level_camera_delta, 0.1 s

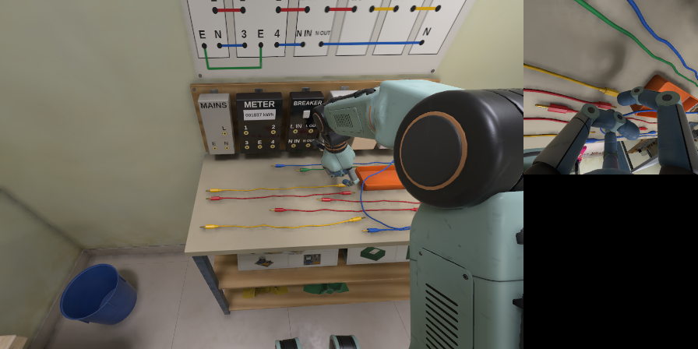R 257 504 465, 34 94 1, 94 -34 5, 28, tips 0 28 102, 16 9 133, -17 9 133. Base. Camera 535, 0 72 70, 100 0 0

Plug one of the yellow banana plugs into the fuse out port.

R499519500500500500501t500500500i500500500m500500500 B500500500
